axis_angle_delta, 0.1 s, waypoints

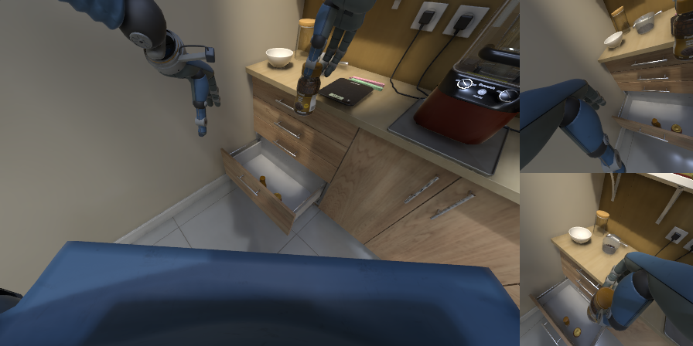R 733 -129 878, -1 24 -97, 90 -43 -12, 57, tips 26 34 197, 38 118 200, 7 116 200, -22 111 194. L 644 222 749, -1 0 -100, -100 0 1, 154, tips 27 17 196, 37 -167 198, 7 -168 200, -22 -169 194. Camera 96 6 1096, 63 4 -77, 6 -100 0

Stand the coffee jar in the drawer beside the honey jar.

right position: -5.6 -0.6 -3.3; rotation: 0.19 0.96 0.19 1.2; gripper: 4.3; thumb: 0.4 2.5 -0.5; index: -0.1 -1.8 -0.3; middle: 0.0 -0.8 -0.2; ring: 0.0 0.0 0.0
left position: 0.0 -0.1 0.0; rotation: 0.27 -0.96 0.12 0.3
